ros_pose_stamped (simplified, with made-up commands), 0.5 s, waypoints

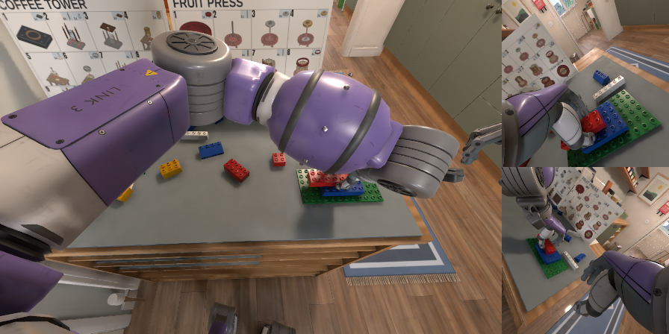R 449 -327 161, 0 0 -100, 72 70 0, 41, tips 15 19 124, 24 75 125, 7 75 125, -10 41 66. L 446 -111 53, 0 0 -100, -95 -30 0, 31, tips 14 -22 124, 23 -68 124, 5 -68 124, -10 -43 56. Base. Head 15 55. Camera 158 19 435, 55 15 -82, 26 -96 0
right_pose: {position: {x: 0.4489, y: -0.3273, z: 0.1612}, orientation: {x: 0.389, y: 0.921, z: 0.001, w: 0.001}}
right_gripper: {position: 0.0415}
right_thumb: {thumb_x: 0.0152, thumb_y: 0.0186, thumb_z: 0.1241}
right_index: {index_x: 0.0236, index_y: 0.0750, index_z: 0.1252}
right_middle: {middle_x: 0.0065, middle_y: 0.0753, middle_z: 0.1250}
right_ring: {ring_x: -0.0100, ring_y: 0.0407, ring_z: 0.0661}
left_pose: {position: {x: 0.4461, y: -0.1113, z: 0.0526}, orientation: {x: 0.807, y: -0.591, z: 0.000, w: 0.001}}
left_gripper: {position: 0.0310}
left_thumb: {thumb_x: 0.0138, thumb_y: -0.0223, thumb_z: 0.1236}
left_index: {index_x: 0.0226, index_y: -0.0681, index_z: 0.1243}
left_middle: {middle_x: 0.0049, middle_y: -0.0684, middle_z: 0.1241}
left_ring: {ring_x: -0.0101, ring_y: -0.0429, ring_z: 0.0562}
base: {forward: 0.0000, left: 0.0000, turn_left: 0.000}
head: {pan: 0.266, tilt: 0.960}

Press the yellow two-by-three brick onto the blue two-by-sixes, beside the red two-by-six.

right_pose: {position: {x: 0.4489, y: -0.3273, z: 0.1608}, orientation: {x: 0.390, y: 0.921, z: 0.001, w: 0.001}}
right_gripper: {position: 0.0417}
right_thumb: {thumb_x: 0.0154, thumb_y: 0.0184, thumb_z: 0.1241}
right_ring: {ring_x: -0.0100, ring_y: 0.0408, ring_z: 0.0662}
left_pose: {position: {x: 0.4460, y: -0.1113, z: 0.0640}, orientation: {x: 0.807, y: -0.591, z: 0.000, w: 0.001}}
left_gripper: {position: 0.0461}
left_thumb: {thumb_x: 0.0149, thumb_y: -0.0160, thumb_z: 0.1243}
left_index: {index_x: 0.0236, index_y: -0.0767, index_z: 0.1258}
left_middle: {middle_x: 0.0067, middle_y: -0.0779, middle_z: 0.1250}
left_ring: {ring_x: -0.0101, ring_y: -0.0407, ring_z: 0.0652}
base: {forward: 0.0001, left: -0.0001, turn_left: 0.000}
